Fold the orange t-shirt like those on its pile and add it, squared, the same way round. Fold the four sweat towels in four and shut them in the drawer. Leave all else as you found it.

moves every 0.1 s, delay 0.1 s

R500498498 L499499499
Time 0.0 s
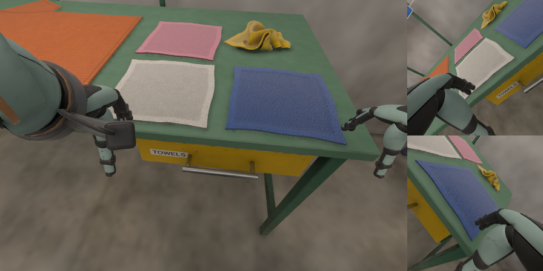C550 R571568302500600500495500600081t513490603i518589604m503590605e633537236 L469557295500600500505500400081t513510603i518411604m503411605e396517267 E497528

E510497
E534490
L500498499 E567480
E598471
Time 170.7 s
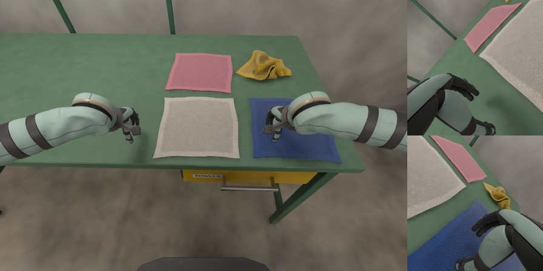C553 R549616344500600500499500600050t513508604i518571605m503570606e612561284 L448616343500600500502500400052t512493605i518429606m503429605e386570278 E500545

R475493524500501500500t501508500i500495500m500497499 L518493526t500489500i500510500m500508500
R473493527t500501500i500499500m500498499 L520493530500501500500t500496499i500505499m500506499
R473495529t500503500i500496500m500496500 L519495532t500496500i500504500
R474496531501501500500t500503500 L519497533t501497499i500505499m500503499
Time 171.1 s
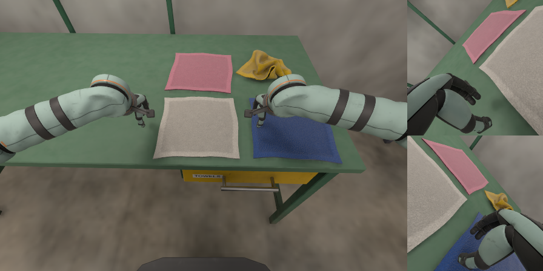C553 R538614355500600499500501600037t513515604i518564605m503564605e600563293 L455614355500600499500499400032t512483604i518439605m503439605e397570287 E500545

R476498533t500502500i500498500m500499500 L518498534501501500500t500499500i500502500m500501500
R479501534t501512498i500493499m500497499 L517501535t500497499i500503499m500501500
R481504535t500501500i500499500m500499500 L515504535t500500501i500499500m500500501
R484509534501500501500t500506499i500496500m500497500 L513509533
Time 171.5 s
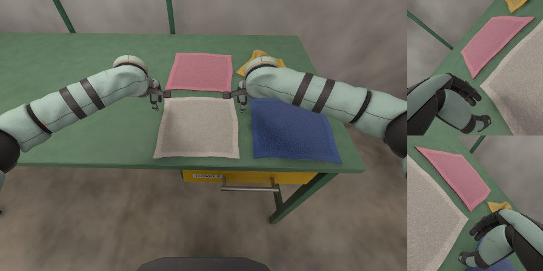C553 R528614370500600499501501600026t513521604i518559605m503560605e584564301 L463615371500600499499499400027t513481604i518442605m503441605e412571296 E500545

R487513530t499497501i500502501m500500501 L511513529t500501500
R491512524 L508512523501500500500i500499500
R494510517i500502500m500501500 L505509517
R497505508 L502504508
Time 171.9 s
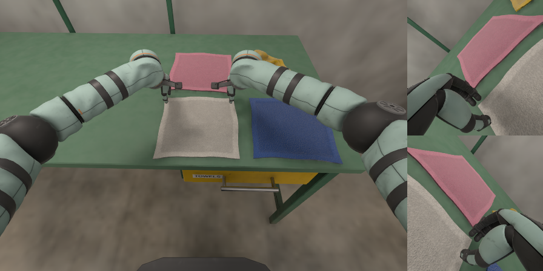C553 R522620383500600499501501600027t513520605i518559606m503559606e570566303 L467620383500600499499499400028t513481604i518441605m503441606e424571300 E500545

Rt500499500
R501498499
L500499498
hold
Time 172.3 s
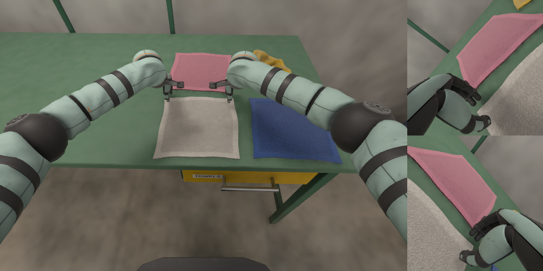C553 R522621385500600500501500600028t512519605i518560605m503560605e569567304 L468621385500600500499500400028t513481604i518441605m503441606e425571300 E500545

hold
L500499499
R500499499 L500499500
hold
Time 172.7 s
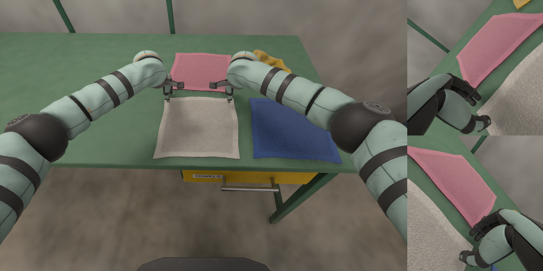C553 R522621385500600500501500600028t512519605i518560605m503560605e569567303 L468621385500600500499500400028t513481604i518441605m503441606e425571300 E500545

hold
L501498498
hold
R500500498 L500500498
R500503498 L500503498
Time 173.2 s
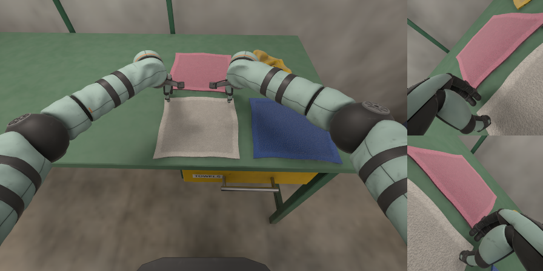C553 R522622385500600500501500600028t512519605i518560605m503560605e569567303 L468622385500600500499500400028t513481604i518441605m503441606e426571300 E500545

R500505499 L500505498
R500506499 L500507499
R501507498 L500507499
R501506498 L500506498
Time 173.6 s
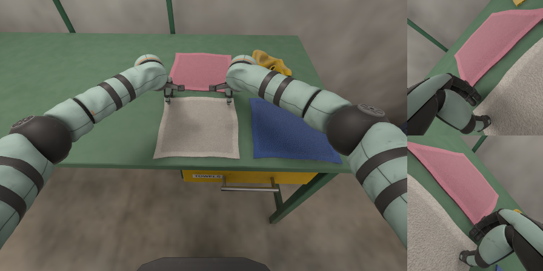C553 R522625385500600500501500600028t512519605i518560605m503560605e568568303 L468625385500600500499500400028t513481604i518441605m503441606e427573300 E500545

R500504498 L500504498
hold
hold
Lt500501501
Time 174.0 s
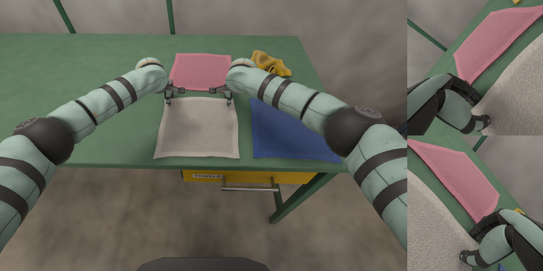C553 R522626385500600500501500600027t512520604i518560605m503560605e567569304 L468626386500600500499500400027t512481604i518441605m503441606e427573300 E500545

Lm500500499
Rt500505500i500495500m500495500 Lt500497500i500504500m500506499
R501500498 L500500497t500496500
R501500497 Lt500496500i500504500
R500500497t500505500i500495500m500495500 L499499497t501496500i500504500m500504500
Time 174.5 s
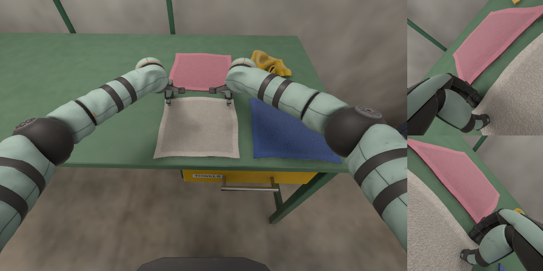C553 R522626385500600500500500600020t512523605i518555605m503555605e567569304 L468626385500600500499500400021t512478604i518444605m503446605e427574300 E500545

R500500496i500495500m500495500 L499499497t501496500i500504500m500504500
Rt501504500i500495500 L500500497t500496500i500504500m500504500
R501500497t501505500i500495500m500495500 L500500496i500504500m500504500
R501500496t501505500i500495500m500495500 Lt500496500i500504500m500504500
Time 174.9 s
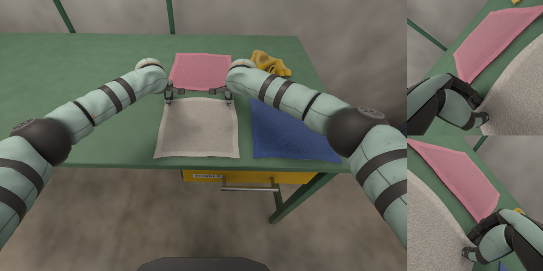C553 R522626384500600500501500600011t512527605i518550605m503550605e569569303 L468626384500600500499500400012t513474604i518448605m503450605e425574299 E500545

Rt500505500i500495500 L500500497t500496500i500505500m500504500
R500500497t500505500i500494500m500495500 L500500496i500505500m500504500
R500500497t500506500i500494500m500495500 Lt500496500i500505500m500505500
Rt500506500i500494499m500495500 Lt500496500i500505500m500505500
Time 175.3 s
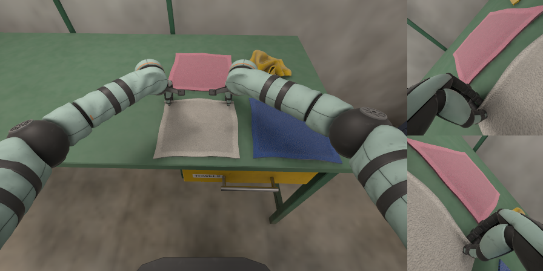C553 R522626383499600500501500600003t512530605i518546606m503546606e570569303 L468626383500600500499500400004t512471604i518453606m503454605e424574299 E500545

Ri500493498m500494500 Li500506499m500505500
Rt500503499i500497499m500493499 Lt501495500i500507499m500506500
Rt501511497i499493498m500496498 Lt501498499i500507498m500506499
Rt502524491i498486494m501492495 Li500505499
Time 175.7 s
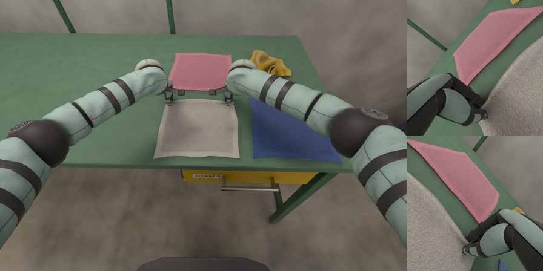C553 R522625383499600500501500600002t512529606i518545606m503543607e570569303 L468626383500600500499500400002t512471605i519456606m503457607e425574299 E500545

Rt504534484i497479490m501490493 Lt501485495i498509496m501506496
Rt505536482i498477488m501488493 Lt503474490i497515493m501509494
Lt504466484i497520490m502511493
hold
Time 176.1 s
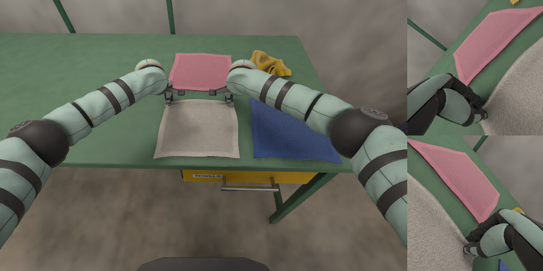C553 R522626383499600500501500600000t513531606i518544606m506544606e570569303 L468626383500600500499500400000t513470605i519457606m501459606e424574299 E500545

L499500499
R500497497501500500500e501496501 L499496497501500500500t504468484i497520489
R500492495502500500500 L499491495502500500500i497521489
R501486492504500499500 L499486493503500500500m503511494
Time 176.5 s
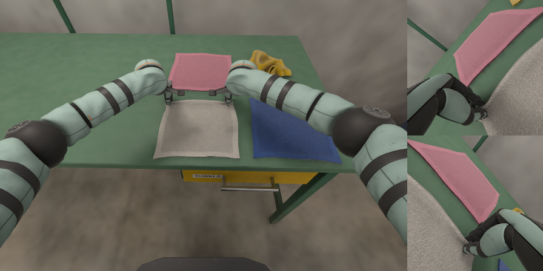C553 R522624382499600501501499600000t513531606i518544606m507543606e571568303 L468625382500600501499501400000t513470605i518457606m502460605e423574298 E500545

R501481488505500499500 L500482489505500500500t504468484
R500481486505500500500 L500480486506500500500e484496496
R500483485506500500500 L500482485506500500500
R500486486505500500500 L500486486505500500500
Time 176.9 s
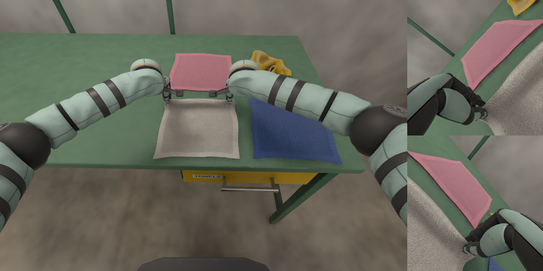C553 R522617377500599510500490599000t513531606i518544606m507543606e579567302 L468617378500600510499510400000t513469605i518457606m503460606e415573296 E500545

R500489488504500500500 L500489488504500500500
R500493492 L500493492
hold
L500499498500500500500
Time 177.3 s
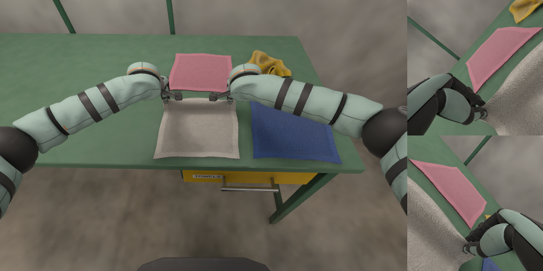C553 R522615374500599514500486599000t513531606i518544606m507543606e582566301 L468614375500599514499514401000t513469605i518457606m503460606e412573295 E500545

R500498499
hold
R500497498 L500497498
R500495495502500500500 L500494495502500500500
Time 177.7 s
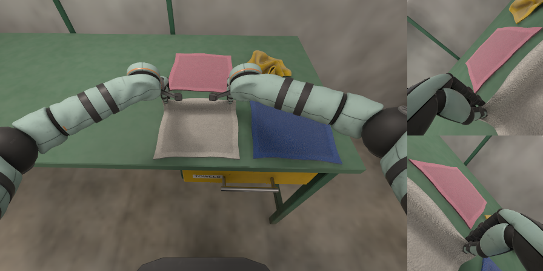C553 R522614374500599514500486599000t513531606i518544606m507543606e582566301 L468614374500599514499514401000t513469605i518457606m503460606e411574294 E500545

R500491491504500500500 L500491492504500500500
R500488487506500500500 L500488488506500500500
R500486484508500500500 L500485485507500500500
R500486480509500500500 L500486480509500500500
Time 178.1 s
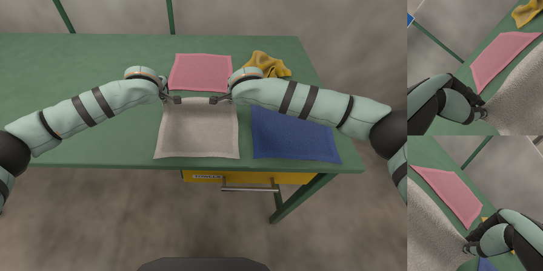C553 R521610369500597523500477597000t513531606i518544606m507543606e587566299 L468610370500598522499522402000t513469605i519457606m503460606e407574292 E500545

R500487477510500500500 L500487476511500500500
R500489474512500500500e512506493 L500489474512500500500
R500492473513500499500e510508492 L499492473512500500500e486509487
R499497472513500499500e507514491 L500497472512500500500e488511485
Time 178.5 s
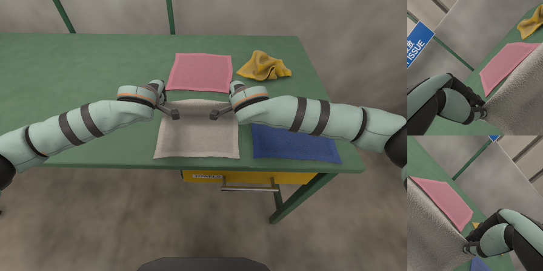C553 R521605359500592540500460592000t513531606i518544606m507543606e593569296 L467605360500592539499539408000t513469605i519456606m503460606e400578286 E500545

R500502473513501500500e506518490 L500502473513500500500e491516483
R500509475512500500500 L500509475513500499500e493520482
R500514476512500500500 L500515476512500500500e495520482
R500517477512500500500 L499517478512500500500e496519482
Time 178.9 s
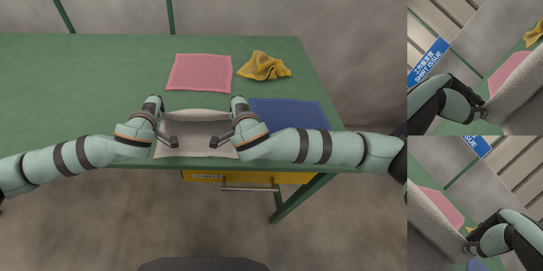C553 R522608349500583556501444583000t513531606i518544606m507544606e595578291 L467609349500583556499556417000t513468605i519456606m503460606e397586278 E500545

R499517478512500499500 L500517478512500500500e497519481
R499517478512500499500 L500517478512500500500e499518481
R500516479512500500500 L500516478512500500500e500516482
R500515481511500500500 L500515481510500500500e501514485
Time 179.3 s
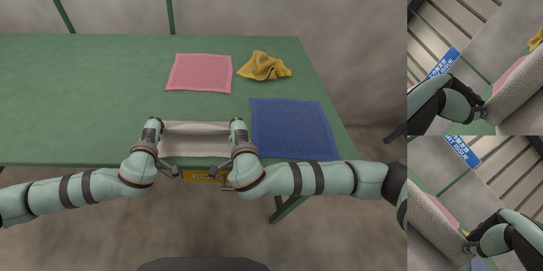C553 R521616340500571571500429571000t513531606i518544606m507544606e595588285 L467616340501571571499571429000t513468605i519456606m502459606e396594269 E500545

R500513484509500500500 L500513485509500500500e501512488
R500510488507500500500 L500510488508500500500e502509491
R500508492505500500500 L500507491505500500500
R500504495 L500503495503500500500
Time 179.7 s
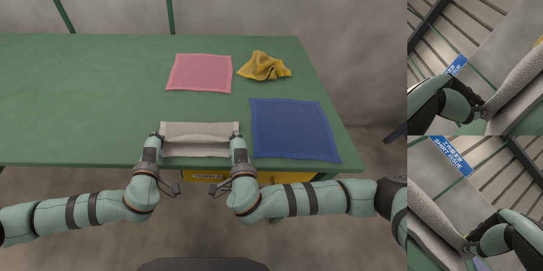C553 R521621335500562578500422562000t513531606i518544606m507544606e594594281 L467621335501563578499578437000t513468605i519456606m502459606e396598265 E500545

hold
L500499499
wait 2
R500498499501500500500
R500499495502500500500 L500499496501500500500
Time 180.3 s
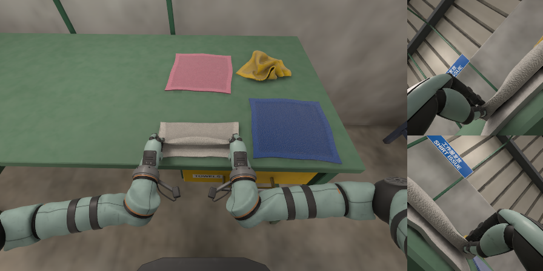C553 R521622334500562578500422562000t513531606i518544606m507544606e593594281 L467622335501562579499579438000t513468605i519456606m502459606e396599264 E500545

R500501492502500500500 L500501492502500500500
R500501491502500500500 L500501491502500500500
R500501491502500500500 L500501492502500500500
R500500494 L500500494
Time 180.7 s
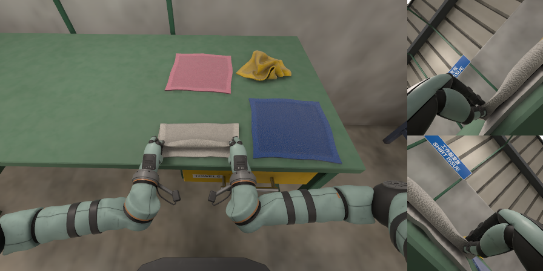C553 R521622331500560580500420560000t513531606i518544606m507544606e593596279 L467622332501560580499580440000t513468605i519456606m502459606e396600262 E500545

R500499497501500500500
hold
hold
hold
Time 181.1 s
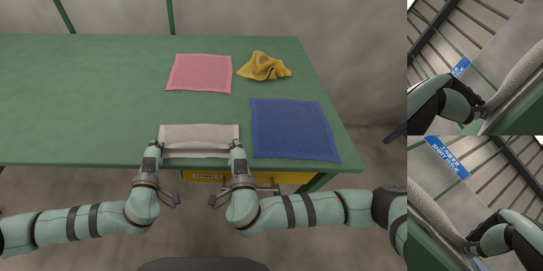C553 R521622331500559581500419559000t513531606i518544606m507544606e593597278 L467623331501559581499581441000t513468605i519456606m502459606e396600262 E500545

hold
Rt503531485i498481490m497490494 Lt503473486i497520490m502509494
Rt501515493i499495497m497498497 Lt501487494i498507496m501499497
Rt500496498i500508499m497509499 Lt500505499i499492499m501486501
Rt500489499i500513499m497512499 Lt500512500i499487499m501484500
Rt500487499i500515499m498513499 Lt500514501i500486499m501486500
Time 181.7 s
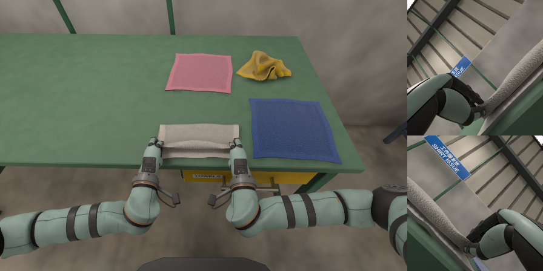C553 R521622331500559581500419559008t513529604i518550605m505551605e593597278 L467623331501559581499581441008t513470604i518450605m503449606e396600262 E500545

Ri500510500 Lm501491499
Rt500496500i500503500m499503500 Lt500504500i500497500m501496499
Lm500499500
hold
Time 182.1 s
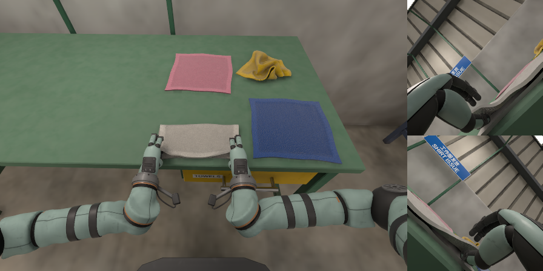C553 R521622331500559581500419559025t513520604i518558605m503558605e593597278 L467623331501559581499581441025t513479604i518441605m504441605e396600262 E500545

hold
hold
R500498496498500500500 L500498496499500500500
R500498491496500500500 L500497491497500500500
R500497488496500500500 L500497488495500500500
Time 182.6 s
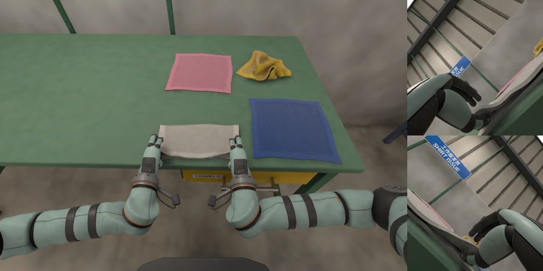C553 R521622329500561579500421561025t513521604i518558605m503558605e594597278 L467622329501561579499579439025t513479604i517442605m503442605e396600261 E500545

R501497488496500500500 L501497487495500500500
R501497489496500500500e502500499 L501497489495500500500
R500497491496500500500 L500497491496500500500
R500497495 L500498494
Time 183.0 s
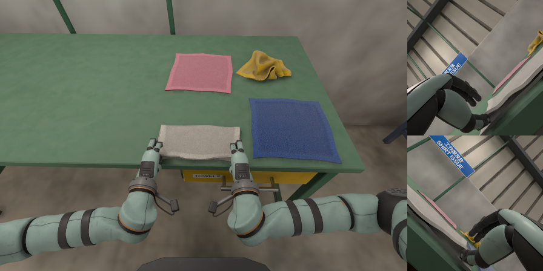C553 R521622324500566575500425566025t513520604i518558605m503558605e595597277 L467622325501567574499574433025t513479604i517442605m503442605e394601259 E500545

R500498498
L500499499
Le499497504
hold
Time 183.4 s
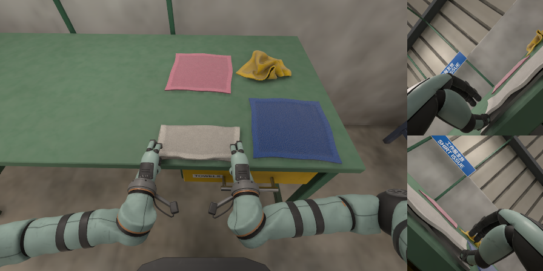C553 R521622324500567574500426567025t513520604i518558605m503558605e595598276 L467622324501567574499574433025t513479604i517442605m503442605e394600259 E500545

hold
R502495498497500500500 L500494499497502500500t500504500i500496500m500497500
R504491497494500500500 L501490498494504501500m500496500
R506487497492500500500 L502487497492506501500
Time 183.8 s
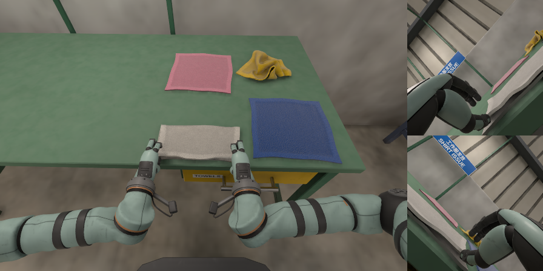C553 R522620323500570571500429570025t513520604i518558605m503558605e596597276 L468620324502570571497571430030t513482604i517439605m503440605e393598260 E500545

R508485498490501500500 L502485497490508501500
R510485499488501500500e510489502 L503484498488510501500
R512485500488500500500 L504485500488511502500
R514486501490500500500 L506488501490513504500
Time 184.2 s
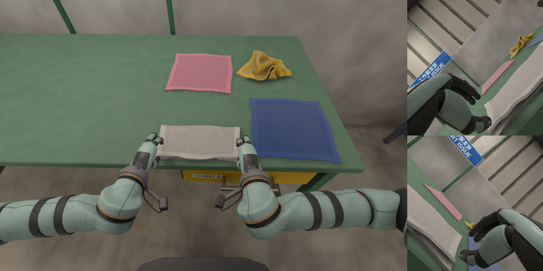C553 R526614323501581558501442581025t513520604i518558605m503558605e601592277 L469615323510582557485558420033t513483604i518438605m503438605e387588265 E500545

R516489501491500500500 L507490503491514504500
R518490502492500500500 L508491505492514505500
R519490503493500500500e519478500 L510492506492515505500e497467520
R521490504493500501500e520474499 L512492507492515505500e500466521
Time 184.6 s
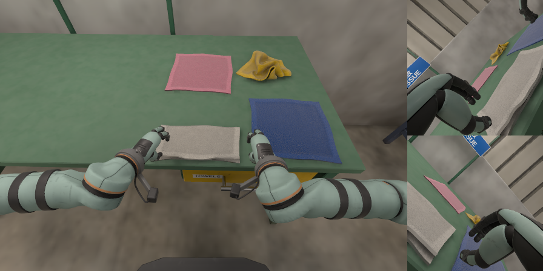C553 R534610324500588547500453588025t513520604i518558605m503558605e609585276 L473611325515589543463545419033t513483604i518438605m503438605e384574273 E500545

R522491504492500500500e520474496 L512492508492515505500
R523492503492500500500e520473494 L514493508492515505500
R524493503493500500500e520471492 L515493509492515505500
R525493504493500500500e518471490 L516494509492515505500
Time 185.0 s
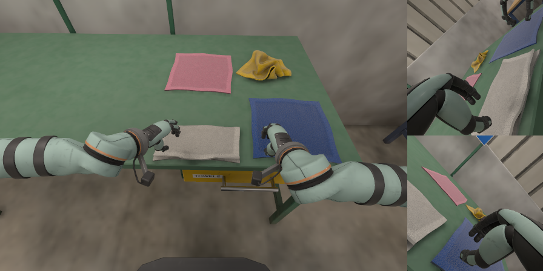C553 R544608325500593536500464593025t513520604i518558605m503558605e618572273 L479609329516595528441532426033t513483604i518438605m503438605e387561281 E500545

R524493504492501500500e517471490 L516495509492514505500
R524494504492501500500 L517495508492514505500
R524495504492500500500 L517496507492515505500
R523495504493500500500 L517497506494515505500
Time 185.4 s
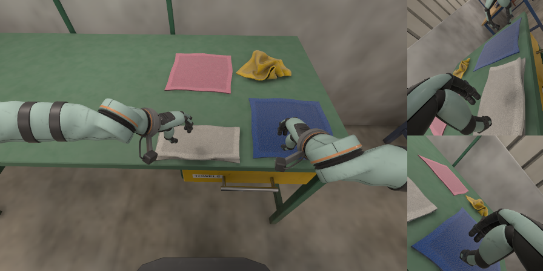C553 R555606327500597525501475597025t513520604i518558605m503558605e625560268 L486608332513598513424518438033t513483604i518438605m503438605e395549290 E500545

R523495503493500500500 L517497505495516504500
R522496505494500500500 L518498504496516504500
R521497506494500500500 L519500504498516504500
R521497507494500500500 L520501504499517504500
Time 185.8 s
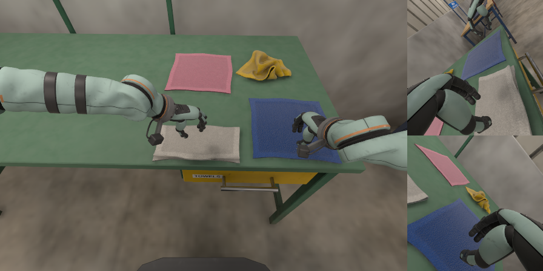C553 R565605329500599515501485599025t513520604i518558605m503558605e628551262 L494608335508600504410510457033t513483604i518438605m503438605e406540298 E500545

R521496509495500500500 L521501504500517504500
R521497510495500500500 L521502504499517504500
R521497510494500500500 L522503503499517503500
R519497510495500500500 L521503502499516503500
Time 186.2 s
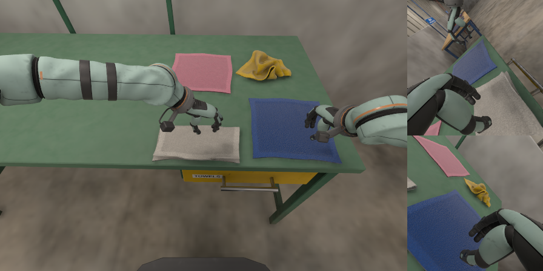C553 R575604334500600506501494600025t513520604i518558605m503558605e630546259 L504610337503600501402503482033t513483604i518438605m503438605e417545303 E500545

R516497509496500500500 L519503502499514503500
R513498506497500500500 L515502501500511502500
R510498504497500500500 L511501500500508501500
R504497502 L505500499
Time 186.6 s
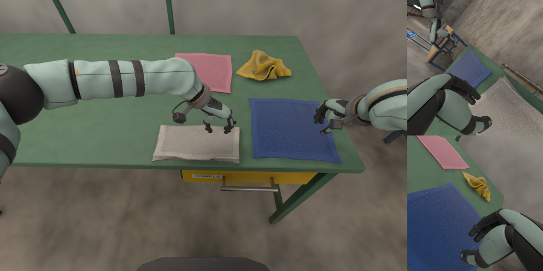C553 R581604337499600500501500600025t513520604i518558605m503558605e629544259 L511611338500600500400500500033t513483604i518438605m503438605e426550305 E500545

hold
R499498499
hold
hold
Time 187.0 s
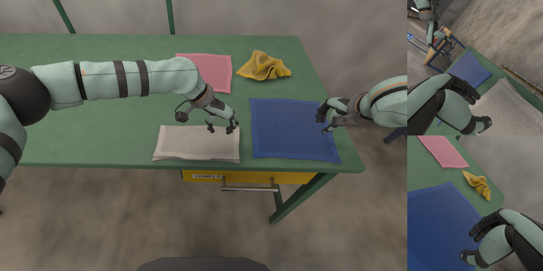C553 R581604338499600500500500600025t513520604i518558605m503558605e630544259 L511612338500600500400500500033t513483604i518438605m503438605e427550305 E500545

hold
hold
L498498499
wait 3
L505500498
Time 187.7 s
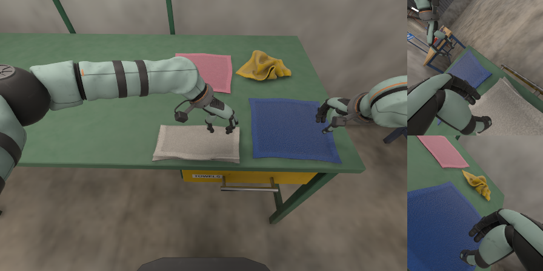C553 R581604338499600500501500600025t513520604i518558605m503558605e630544259 L511611338500600500400500500033t513483604i518438605m503438605e427550305 E500545

L510503497e512501502
L514506498
L517508498
L516511497
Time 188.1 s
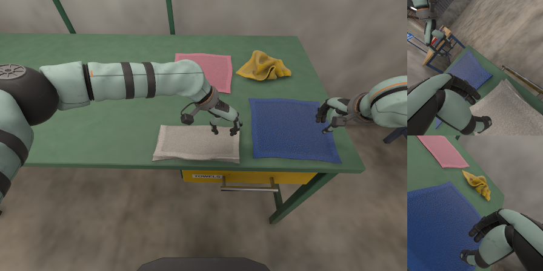C553 R581604338499600500501500600025t513520604i518558605m503558605e630544259 L517614338500600500400500501033t513483604i518438605m503438605e433552306 E500545

L513514497
L507517498
L502518499
L500516499
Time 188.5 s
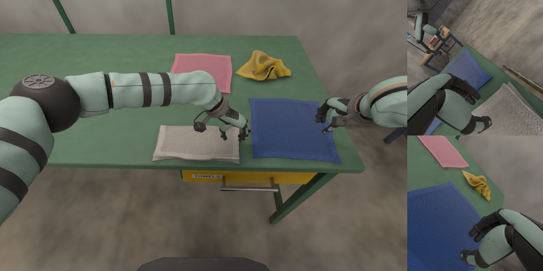C553 R581604338499600500501500600025t513520604i518558605m503558605e629544259 L521621337500600499400500501033t513483604i518438605m503438605e437557305 E500545

L499512498
L499505499
L499501499
hold
